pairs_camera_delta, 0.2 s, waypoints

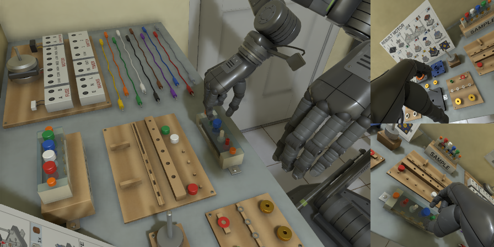R 81 -22 676, -5 75 66, -93 20 -30, 16, tips 15 25 124, 15 69 125, 7 43 74, -10 41 64, -22 39 59. L 173 22 392, -2 74 67, 86 -33 39, 96, tips 15 12 123, 21 -106 124, 4 -106 125, -13 -107 122, -28 -104 102. Camera 517, 2 -74 -67

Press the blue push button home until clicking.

R: position x=+14 y=-3 z=+7 rotation rx=+0.5 ry=+0.9 rz=-0.9 grip=-1 thumb thumb_x=+0 thumb_y=+0 thumb_z=+0 index index_x=+0 index_y=-1 index_z=+0 middle middle_x=+0 middle_y=+0 middle_z=+1 ring ring_x=+0 ring_y=+0 ring_z=+2 little little_x=+1 little_y=+1 little_z=+0 | L: position x=+0 y=+0 z=+0 rotation rx=+0.0 ry=+0.0 rz=+0.1
